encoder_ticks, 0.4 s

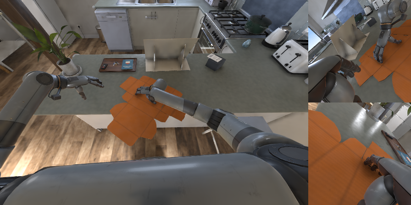R joints 36 24 -57 83 41 -47 3, 575 29 -2, 1 0 -100, 60 80 1, 96, tips 18 -37 106, 32 130 106, 6 131 107, -21 131 104. L joints 0 61 3 113 88 -62 -33, 524 331 177, 11 -13 -98, -65 74 -18, 96, tips 17 13 122, 29 -106 123, 6 -107 125, -18 -107 121. Torso joints 809. Base. Head -4 57. Camera 117 -4 650, 54 -4 -84, -7 -100 0
2462,2322,1397,2994,2516,1516,2087,96,18,-37,106,32,130,106,6,131,107,-21,131,104,2046,2741,2077,3328,3049,1341,1669,96,17,13,122,29,-106,123,6,-107,125,-18,-107,121,809,0,0,2048,2005,2700

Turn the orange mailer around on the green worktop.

2448,2318,1398,2983,2502,1534,2098,96,21,-35,108,32,130,107,6,124,111,-21,130,104,2052,2740,2072,3324,3048,1340,1670,44,71,-89,83,33,-141,98,6,-146,108,-21,-134,106,808,0,0,2048,2005,2700
